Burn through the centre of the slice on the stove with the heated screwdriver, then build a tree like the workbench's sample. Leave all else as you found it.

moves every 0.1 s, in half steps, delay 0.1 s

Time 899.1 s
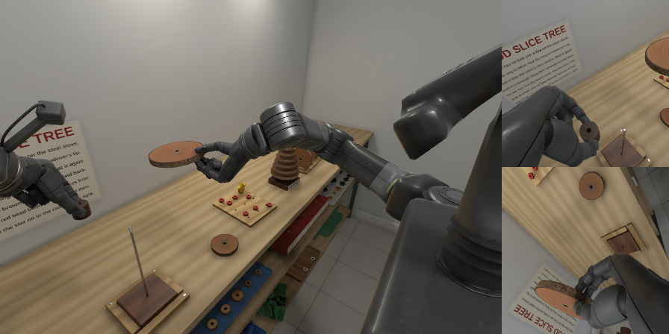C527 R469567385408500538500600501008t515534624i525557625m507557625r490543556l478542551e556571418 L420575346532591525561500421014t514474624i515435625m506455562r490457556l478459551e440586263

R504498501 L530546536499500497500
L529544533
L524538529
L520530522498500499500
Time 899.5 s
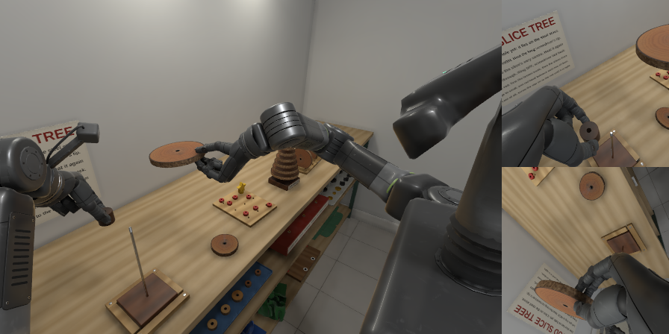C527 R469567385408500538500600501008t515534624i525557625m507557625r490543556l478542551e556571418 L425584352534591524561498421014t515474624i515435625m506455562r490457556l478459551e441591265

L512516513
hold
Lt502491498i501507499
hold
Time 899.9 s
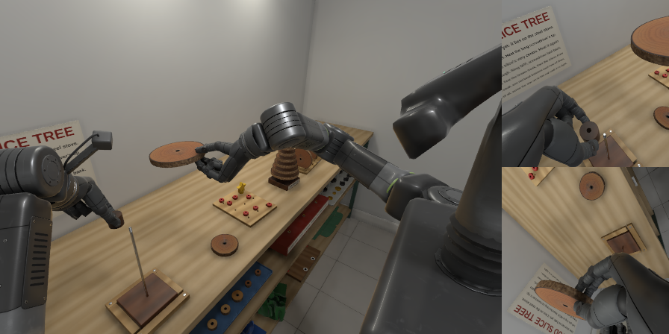C527 R469567385408500538500600501008t515534624i525557625m507557625r490543556l478542551e556571418 L427587355534591523561498421014t515473624i515434625m506455562r490457556l478459551e442594266

L504498499
L511502506
L517506512
L520506515t500493498i501508498
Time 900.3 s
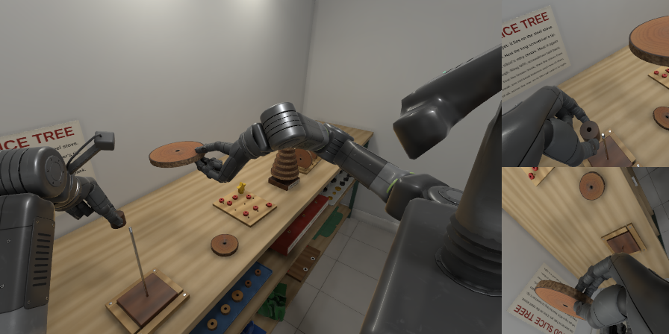C527 R469567385408500538500600501008t515534624i525557625m507557625r490543556l478542551e556571418 L428588356534591524561497421013t516473624i515434626m506455562r490457556l478459551e442594267

L521506514
L518508510
L511510506
L504510501
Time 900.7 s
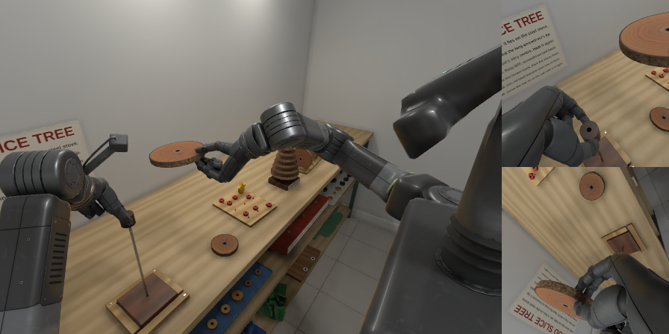C527 R469567385408500538500600501008t515534624i525557625m507557625r490543556l478542551e556571418 L431590358534591523561498421013t516473624i515434625m506455562r490457556l478459551e443596268

L503510499
L501512498
L503514499
L503522499
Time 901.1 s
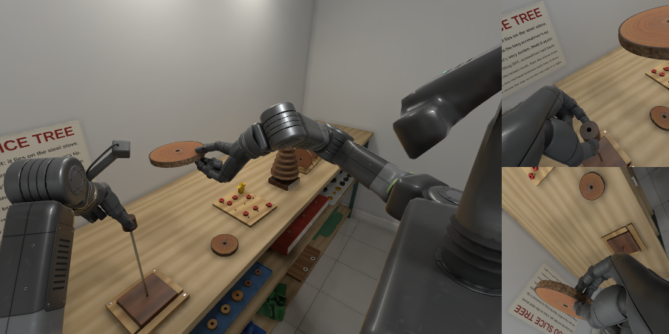C527 R469567385408500538500600501008t515534624i525557625m507557625r490543556l478542551e556571418 L431594359534591524561498421013t516473624i515434625m506455562r490457556l478459551e443598267

L503534499
L503552499
L503566499t499492498i501508498
L501586498
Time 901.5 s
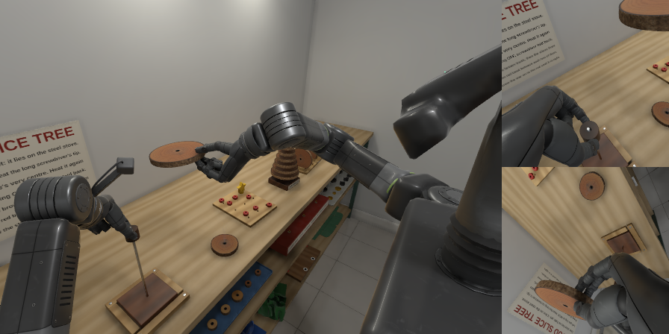C527 R469567385408500538500600501008t515534624i525557625m507557625r490543556l478542551e556571418 L432602359534591523561497421013t516473624i515434625m506455562r490457556l478459551e444602265

L501598498
L502604501
L502604501
L503604499
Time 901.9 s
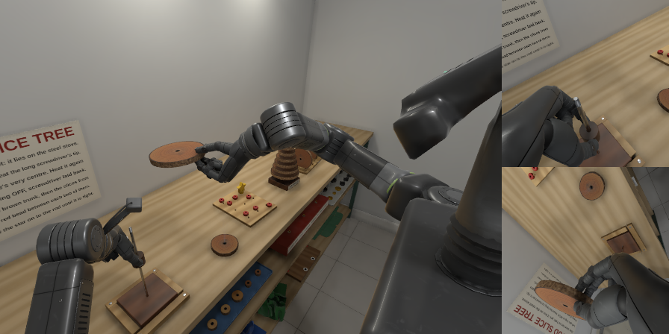C527 R469567385408500538500600501008t515534624i525557625m507557625r490543556l478542551e556571418 L431626359534591523561497421013t515473624i515434625m506455562r490457556l478459551e449615259

Rt504521492i497490496m499492497 L503602499e522540478
L502586501
L503566499
L503542499
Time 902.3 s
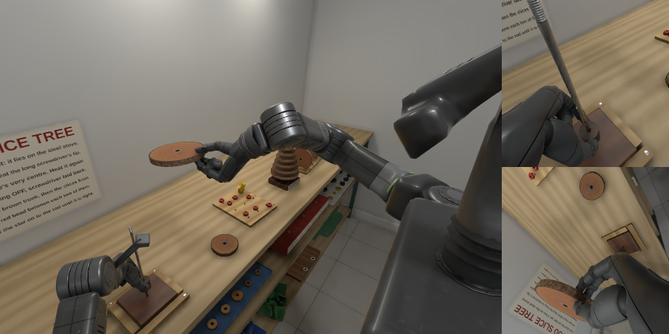C527 R469567385408500538500600501008t516535624i524558625m507557625r490543556l478542551e556571418 L431643359534591523561497421013t515473624i515434625m506455562r490457556l478459551e452621256

L501528498t500494499i501506499
L502516501t500498500i500502500
L502510501t500501500i500499500
Lt500501500i500499500
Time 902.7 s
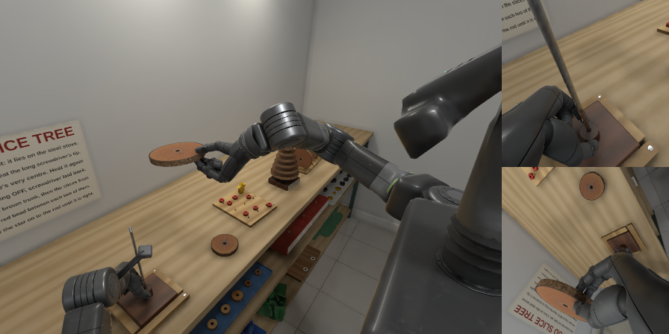C527 R469567385408500538500600501008t516535624i523558625m507557625r490543556l478542551e556571418 L431650359534591523561497421015t514474624i515433626m506455562r490457556l478459551e454625256

L501498498t500502500i500498500
L498482493t500502500i500498500
R501500496 L492466487t500506500i500494500m500501502r500501501l500501501
R493510483 L489446477500502500500i500493500m500501506r500503503l501502503
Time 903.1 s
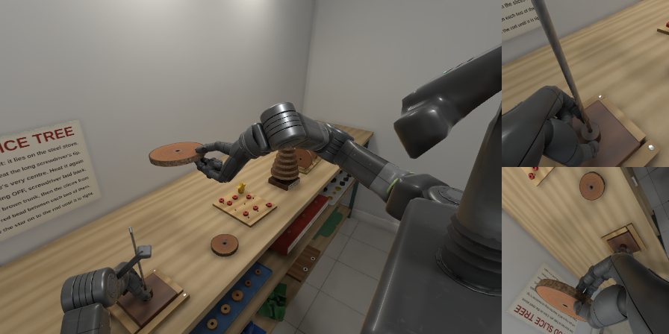C527 R469567385408500538500600501008t516535624i523558625m507557625r490543556l478542551e556571418 L431648358534591524561498421018t514476624i515431626m506455562r490457556l478459551e454624255

R481522468501500503500 L487430466500504500500r500502506l500502505
R470532453501500504500 L489416454500506500500m500500506r500501504
R465540443500500506500 L490408444502508501500m500500506r500500503l500500502
R464544439502500507500 L493404440502510501500t501501500r500500502l501500502
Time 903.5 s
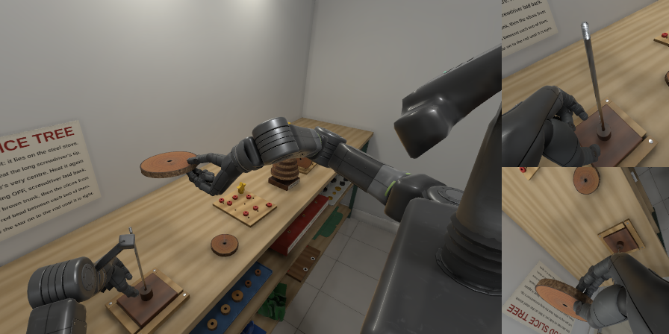C527 R463574377408498538498600501008t516535624i523558625m507557625r490543556l478542551e547574414 L428631349535591523558498419025t514481624i515425626m506456571r490460561l478461556e450617249

R464546439502498507500t502521492i498489496m499492497 L492400438500510500500m500500503r500500502
R463546441 L493404440500510500500r500500502
R463546443501500504500 L495404441500510500500m500500501r500500502l500500502
R463544443502500507500 L495402441500512500500r500500502
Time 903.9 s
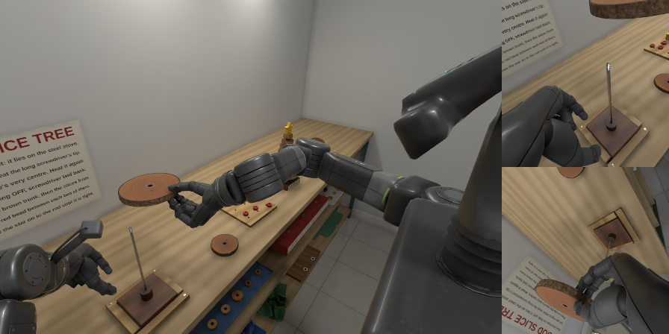C527 R455583365408495538495600502008t515535624i523558625m506557625r490543556l478542551e539577408 L426613337535591521553499415026t515481624i515424626m506456573r490460564l479461558e447610244

R467544444 L493402440500510500500r500500502
R473538450501498504500 L492404442502510501500
R478528461501498504500 L496408446501510503500
R490514480 L496420452499508502500
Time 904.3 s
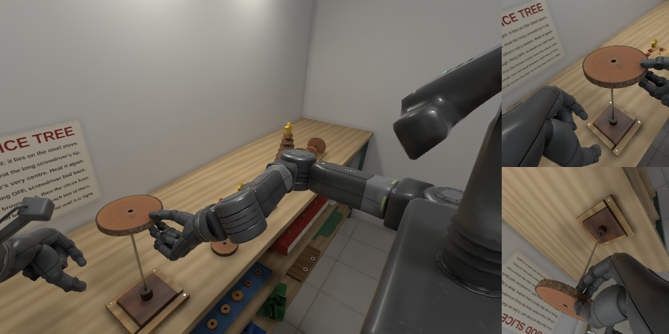C527 R448592354408491538491600503008t515535624i523558625m506557625r490543556l478542551e529582399 L424593324536591519547500412026t515482624i515424626m506456574r490460566l479461559e444600240

L498436463500506500500
R504498501 L501464479
L502486494
hold
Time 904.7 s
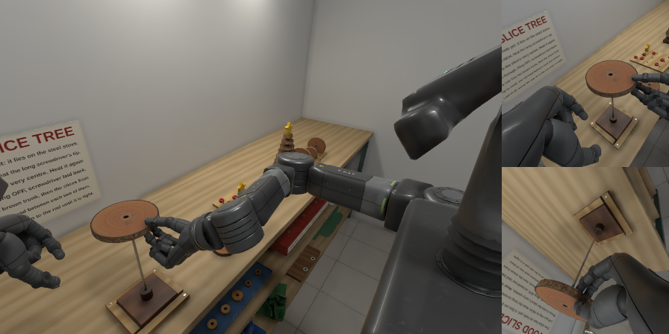C527 R447593353408490537491600503008t515535624i523558625m506557625r490543556l478542551e527583397 L423582318537591518544500410026t515482624i515424626m506456574r490460566l479461559e442594239

hold
hold
hold
L506498502
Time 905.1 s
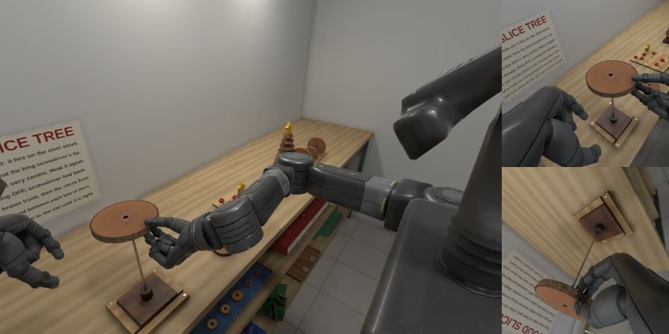C527 R447593352408491537491600503008t515535624i523558625m506557625r490543556l478542551e527583397 L423583318537591518544500410026t515482624i515424626m506456574r490460566l479461559e442594239

R504496501
hold
L504498501
hold
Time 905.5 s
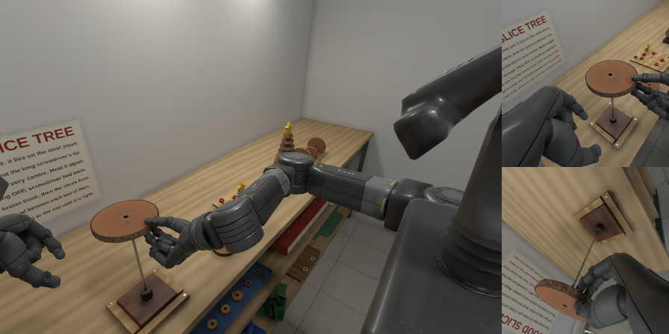C527 R447593353408491537491600503008t515535624i523558625m506557625r490543556l478542551e528583397 L423583318537591518544500410026t515482624i515424626m506456574r490460566l479461559e442594239

hold
R508504503
R509510503
R508514503
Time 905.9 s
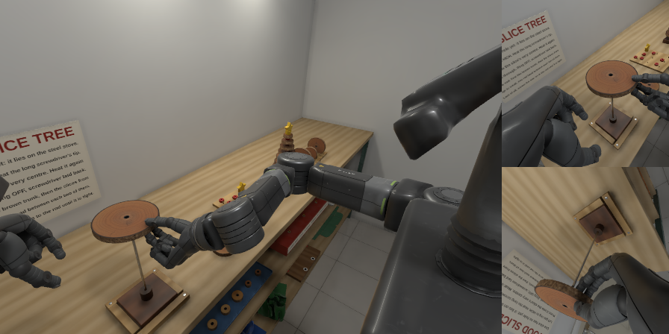C527 R447595353408491537491600503008t515535624i523558625m506557625r490543556l478542551e528584397 L423583318537591518544500410026t515482624i515424626m506456574r490460566l479461559e442594239

R504516501
R502518501
R502518501
R504522501t501521492
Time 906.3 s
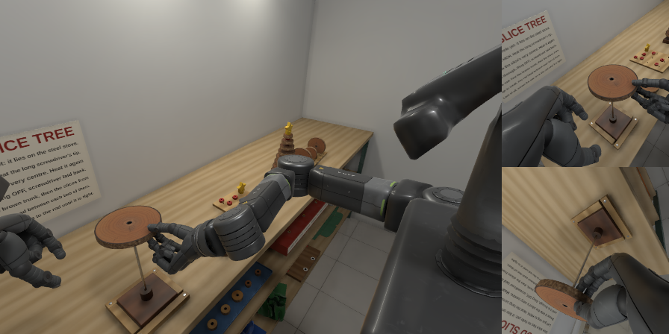C527 R447599353408490537491600503008t515535624i523558625m506557625r490543556l478542551e528586398 L423583318537591518544500410026t515482624i515424626m506456574r490460566l479461559e442594239

R504534501 L504496501
R504550501 L503492510500496500500
R504568501 L502488520500490500500
R503584499 L501484528499486502500
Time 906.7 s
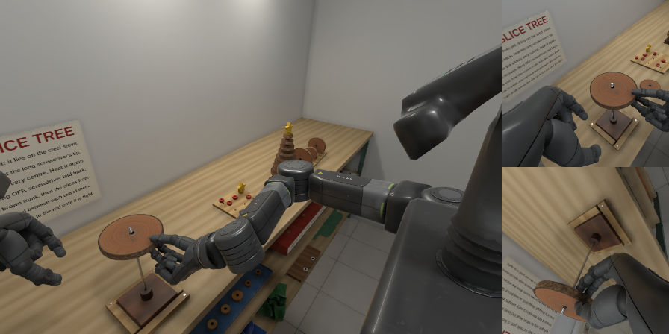C527 R447607353408490537491600503008t514535624i523557625m506558626r490543556l478542551e529590398 L423582319537591519545500411026t515482624i515424626m506456574r490460566l479461559e442593240

R503596499 L501482532499484502500
R504604499 L500478536500480500500
R504602501 L500478538500478500500
R504596499 L501478539500478500500
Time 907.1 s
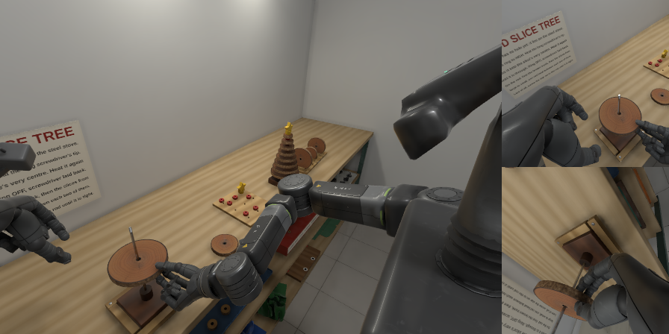C527 R447631353408490537491600503008t514535624i523557625m506558626r490543556l478542551e532604396 L422578328533591524558500419026t515482624i515424626m506456574r490460566l479461559e441590246

R503588499 L501478539499480502500
R503564499 L502478537499482502500
R504542499 L501480534500482500500
R504520501 L500482530500484500500
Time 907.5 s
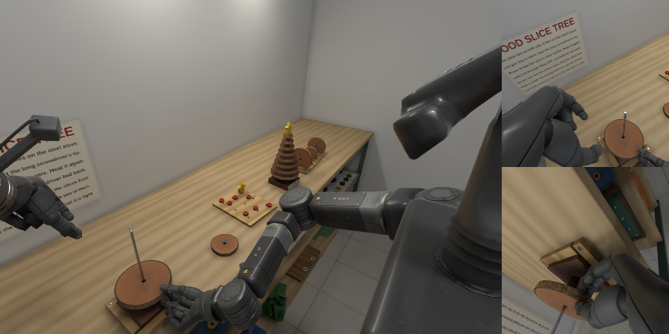C527 R447646353408490537491600503008t514535624i523557625m506558626r490543556l478542551e534611394 L422574335530591528569500428026t515482624i515424626m506456574r490460566l479461559e440587252

R503512499t502516495i499492497m499493497 L502486524500486500500
R502506501t501505498i500497499m500498499 L504490514
R502504501t500499500i500501500m500501500
R504500501t500499500i500502500
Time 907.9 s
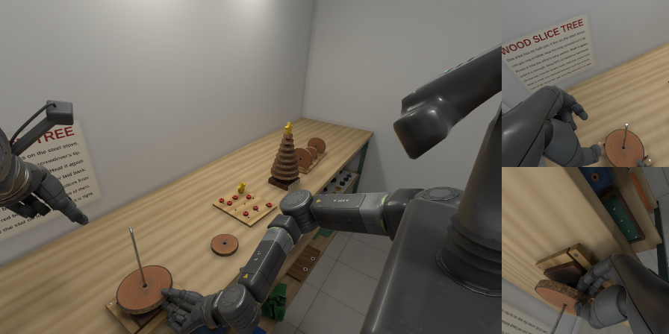C527 R447648353408490537491600503010t514533624i524558625m506558626r490543556l478542551e534612393 L421572339528591530573500432026t515482624i515424626m506456574r490460566l479461559e440585255

R504498499t500499500i499502500m500502500
R509498499t500499500i500502500m500503500
R514498496t500497500i500503500m500504500
R519498494t500498500
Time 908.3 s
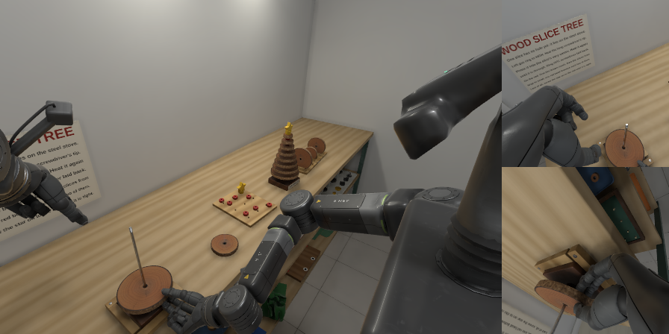C527 R448648353408490537491600503014t514532624i524560625m506561626r490543556l478542551e535612393 L421572339528591530573500432026t515482624i515424626m506456574r490460566l479461559e440585255

R522498493t500499500m500501500
R522496491i500501500m500501500r500499502l500499501
R524490491l500499503
R524476491t501500500i500501500r500498506l501498506
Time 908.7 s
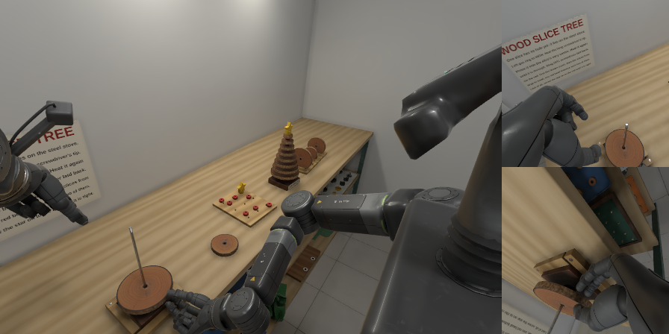C527 R453648351408490537491600503018t514530624i524563625m506564626r490542558l478541552e536613394 L421572339528591530573500432026t515482624i515424626m506456574r490460566l479461559e440585255

R526458492498502499500r500499504
R522434493496502501500l500499502
R517414493496502501500r500500502l500500502
R512400496494504500500m500500499
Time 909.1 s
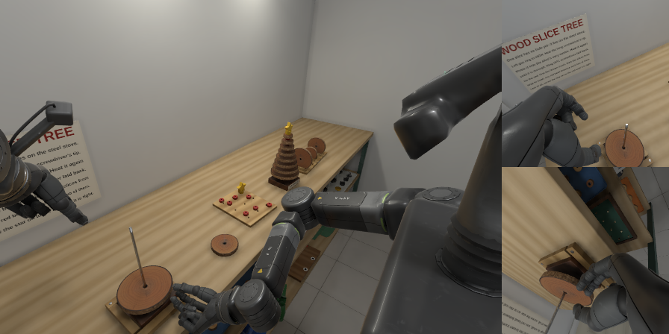C527 R457635349408491538491600500018t515530624i524563625m506564626r490541562l478539556e535609396 L421572339528591530573500432026t515482624i515424626m506456574r490460566l479461559e440585255

R508392496491506501500r500500502l501499502
R505388498489506500500r500500502l500500502
R507388498489506500500r500500502l500500502
R506390500489506500500
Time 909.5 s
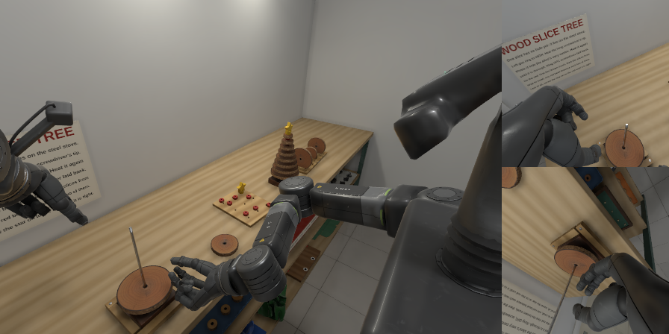C527 R458616349409494542491599494018t515530624i524563625m506564625r490541564l478539559e532602396 L421573339528591530573500432026t515482624i515424626m506456574r490460566l479461559e440585255

R507394505489508500500r500499501
R509406522485510501500e494438511
R511422542480512502500e514424532
R512440568474514502500e540438550 Le500496494
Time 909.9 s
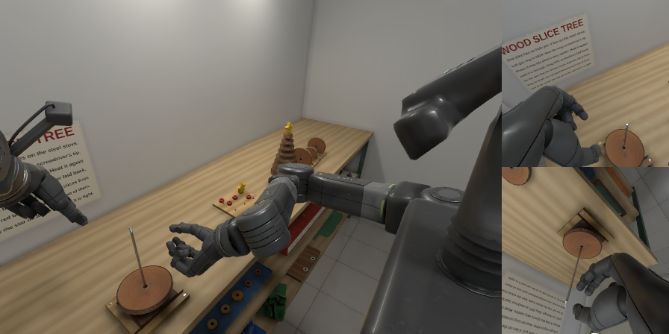C527 R460594353413500549490598483018t515530624i524563625m506564625r490540566l478539560e530587399 L421573339528591530573500432026t515482624i515424626m506456574r490460566l479461559e440585255

R517454586470516500500
R518462595466518499500
R518468600466518499500
R516466599466518499500
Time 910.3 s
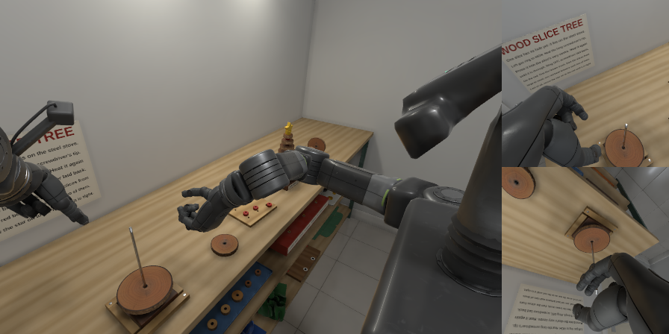C527 R463587370418511556488593464018t515530624i524563625m506564625r490540566l478539560e539583408 L422573339528591529573500432026t515482624i515424626m506456574r490460566l479461559e440585255

R516464601466518499500
R516464599466518501500
R518466600468518501500
R516466599468518500500
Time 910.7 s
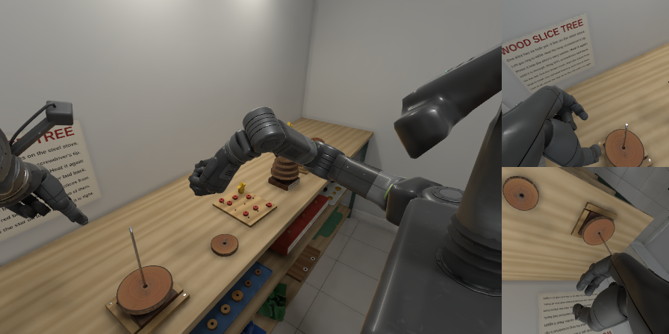C527 R466580391426526562482581444018t515530624i524563625m506564625r490540566l478539560e552584416 L421572339528591530573500432026t515482624i515424626m506456574r490460566l479461559e440585254

R516464599466518499500
R517464597466518499500
R516466594468518500500
R514470581473516499500
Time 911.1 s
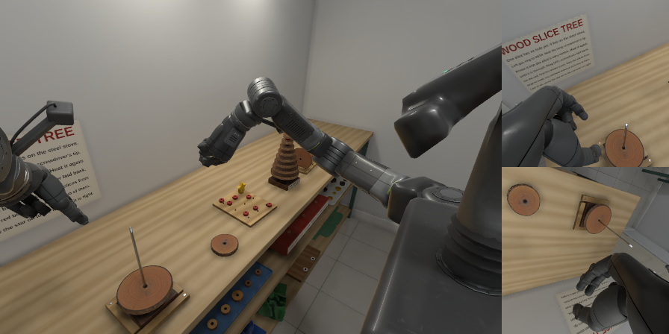C527 R470573415436544562474564428018t515530624i524563625m506564625r490540566l478539560e561582420 L422572339528591530573500432026t515482624i515424626m506456574r490460566l479461559e440585254

R513476566479514499500
R508484537489508500500
hold
hold
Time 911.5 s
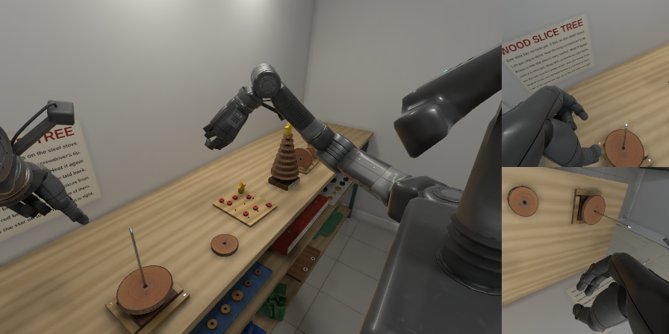C527 R472570424439551561469556423018t515530624i524563625m506564625r490540566l478539560e562580420 L422572339528591529573500432026t515482624i515424626m506456574r490460566l479461559e440585254

hold
hold
hold
R501500498 L501498498
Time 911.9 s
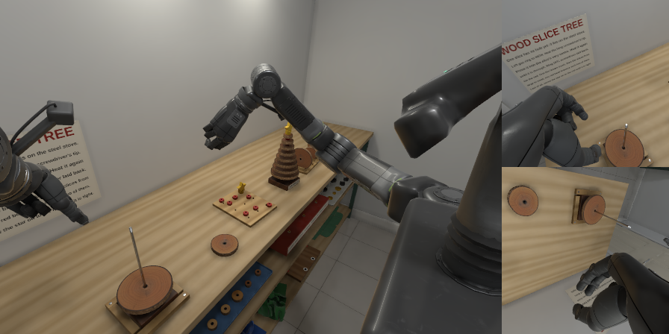C527 R472570424439550562469556423018t515530624i524563625m506564625r490540566l478539560e562580420 L422572339528591530573500432026t515482624i515424626m506456574r490460566l479461559e440585254

hold
hold
hold
B500498500
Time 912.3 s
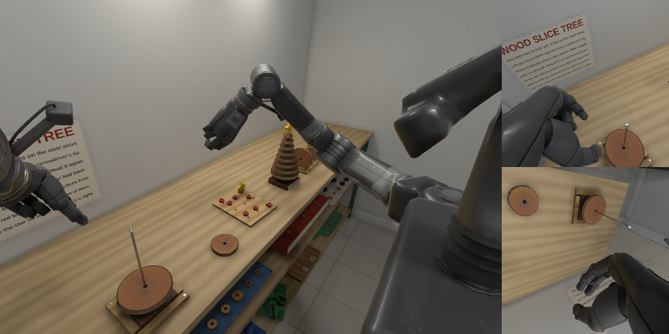C527 R471571424439550562469556424018t515530624i524563625m506564625r490540566l478539560e562580420 L421572339528591530573500432026t515482624i515424626m506456574r490460566l479461559e440585254

B502491500
B504481500
R504500506 B506471501
L507498511499500502500 B507462501
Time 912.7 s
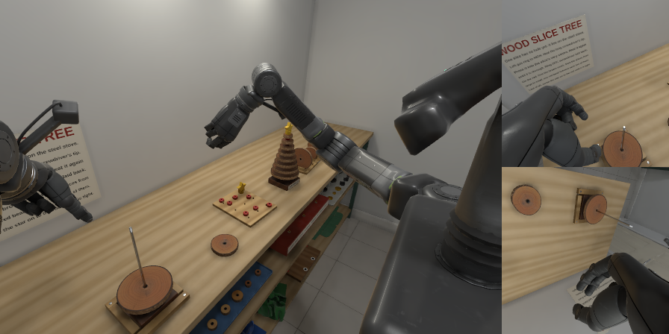C527 R474570429440550562469557424018t515530624i524563625m506564625r490540566l478539560e565580427 L424573344528591530573500432026t515482624i515424626m506456574r490460566l479461559e443585261

B509453501
B510447500
B511442501
B512438501
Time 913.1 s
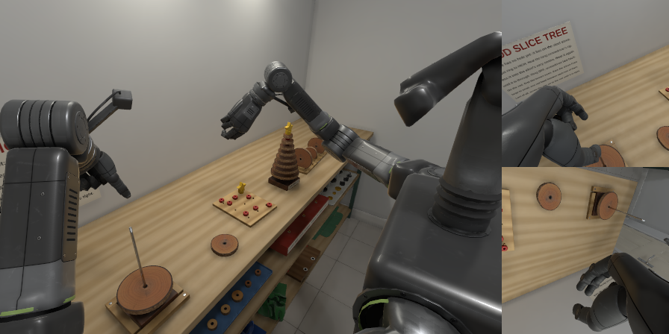C527 R483571447439550562469556423018t515530624i524563625m506564625r490540566l478539560e572580441 L433573362527591530574500432026t515482624i515424626m506456574r490460566l479461559e450585275

B512434501
B513433501
B513433501
B513435501
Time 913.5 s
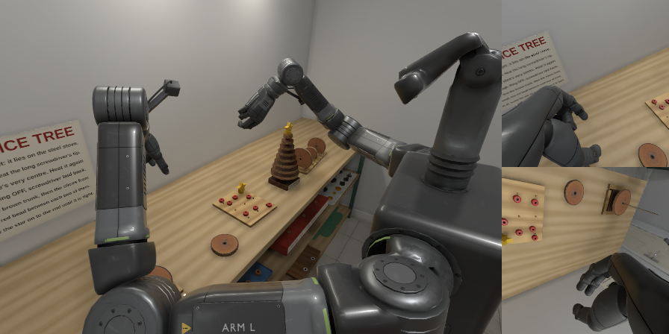C527 R495571472439550561469557423018t515530624i524563625m506564625r490540566l478539560e584580466 L445573387527591530574500433026t515482624i515424626m506456574r490460566l479461559e462585299

B511438501
B511442501
B510449501
B508457501
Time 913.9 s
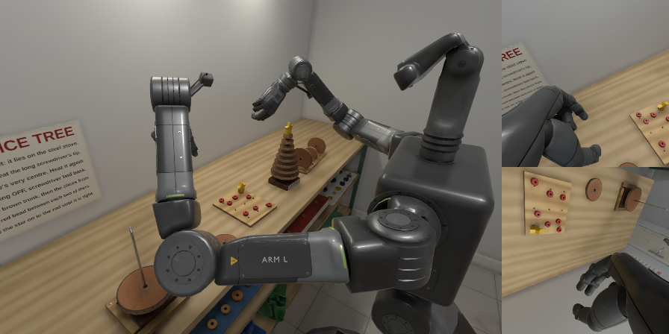C527 R507571498439550561470556423018t515530624i524563625m506564625r490540566l478539560e597580495 L458572413527592530574500433026t515482624i515424626m506456574r490460566l479461559e477585328

B506465501
L499498491 B505474500
B503484500
hold
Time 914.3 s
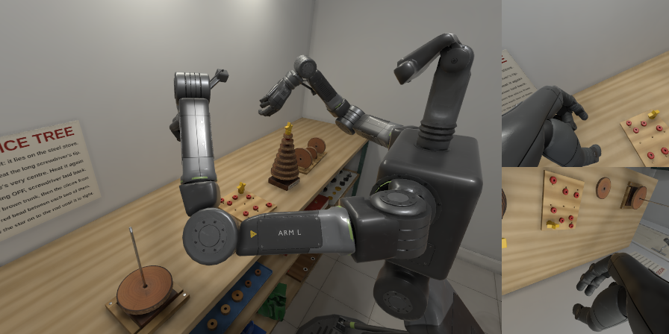C527 R512571509439550561470556423018t515530624i524563625m506564625r490540566l478539560e602580506 L463572423527592530574500433026t515482624i515424626m506456574r490460566l479461559e482585338

hold
hold
R525498509493502502500t500495500i500505500m500505500 Li500502499 B500499500
R552500527487506502500 Lt500495500i501506499m500500499r500500499
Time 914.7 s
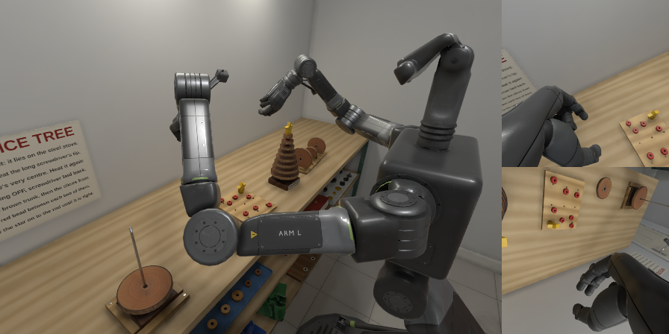C527 R513571508439551560470555422020t515529624i524564625m506565625r490540566l478539560e604581506 L463573422527591530574500433026t515482624i515425626m506456574r490460566l479461559e482585338

R577500541482508504500 Lt500498500i500503500m500500501r500500501
R587500543479508505500 Li500501500r499500500
R593498543477510505500 Lt500495499i500505499m500500499r500500499l500500499
R595498544475510504500 L503500497t500499500i500501500m499500500r499500500l500500501
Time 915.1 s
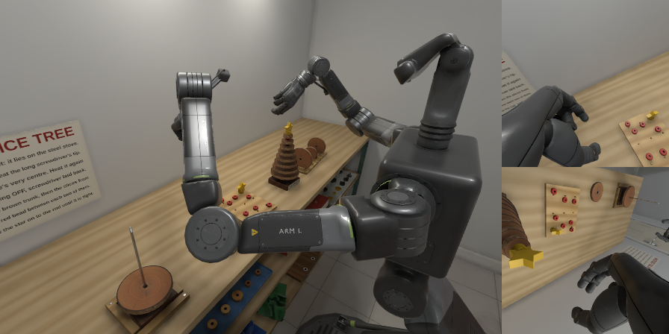C527 R531571517441558556463542417028t515525624i524568625m506569625r490540566l478539560e619584510 L463572423527592530574500433020t515478624i515429625m506456574r490460566l478461559e483585339

R597498544473510503500 L518514510500506500500t500495499i500505499m500500499r500500499l501500499
R598500547473512503500 L534530524500512500500t500502501i500498501m500500501r500500501l501500501
R598500547473512503500 L551544537500516500500t500501501
R598500547473510503500 L561552544500518500500l500500501
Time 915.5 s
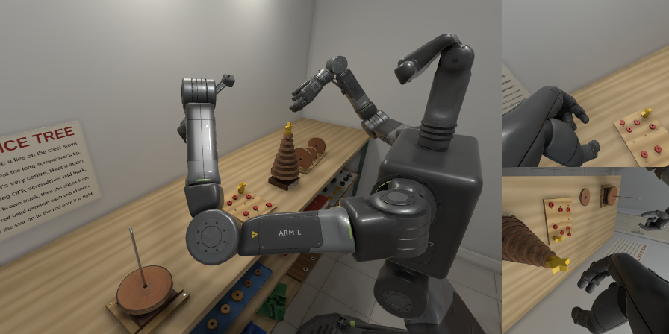C527 R549572526443565550456527414028t515525624i524568625m506569625r490540566l478539560e632586511 L468577427529591528570500429018t515477624i515430625m506456574r490460566l479461559e483587340

R597498544475510504500 L568558549500520500500
R595500544475510504500 L570560550500522500500
R586508540478510503500e574494483 L571562550500524500500
R571520533482508502500 L571562550501524498500
